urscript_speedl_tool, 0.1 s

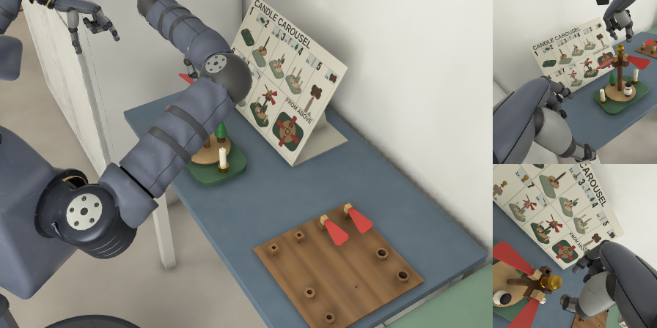R -99 813 1105, 11 96 -28, 83 6 55, 23, tips 15 20 124, 15 74 125, 6 43 72, -10 41 63, -21 39 58. L -386 808 1245, 28 90 -34, -93 17 -31, 59, tips 15 3 125, 15 -97 125, 6 -44 74, -10 -40 66, -22 -39 60. Base. Camera 1838, 0 71 71, 100 1 0

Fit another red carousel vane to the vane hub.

speedl(in_tool([-0.196, 0.042, 0.097, -0.08, 0.38, 0.05]), a=5) # right
rq_move(194) # right
set_thumb([0.000, 0.000, 0.000]) # right
set_index([0.000, 0.000, 0.000]) # right
set_middle([0.000, 0.000, 0.000]) # right
set_ring([0.000, 0.000, 0.000]) # right
set_little([-0.003, -0.002, 0.013]) # right
speedl(in_tool([0.000, 0.000, 0.000, 0.00, 0.00, 0.00]), a=5) # left
rq_move(99) # left
set_thumb([0.000, 0.000, 0.000]) # left
set_index([0.000, 0.000, 0.000]) # left
set_middle([0.000, 0.000, 0.000]) # left
set_ring([0.000, 0.000, 0.000]) # left
set_little([0.000, 0.000, 0.000]) # left
set_base([0.000, 0.000, 0.00])
